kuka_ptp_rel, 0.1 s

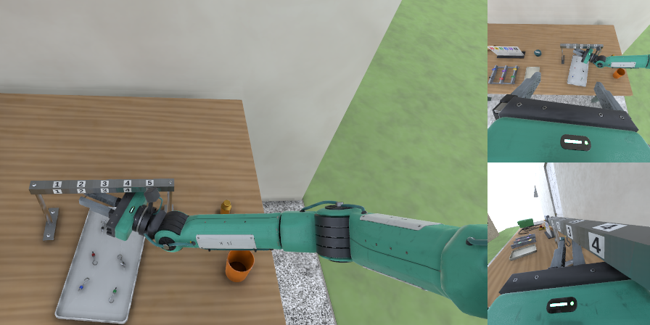R joints 29 26 -49 58 -123 -30 -15, 775 -244 120, 96 25 9, 25 -97 1, 14. L joints 47 34 -34 125 -121 80 2, 566 88 459, 49 -60 -63, -83 -54 -14, 110. Torso joints 836. Camera 327 65 902, 21 -61 -77, -85 -50 16

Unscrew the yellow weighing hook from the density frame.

R: GRIP(0.0)
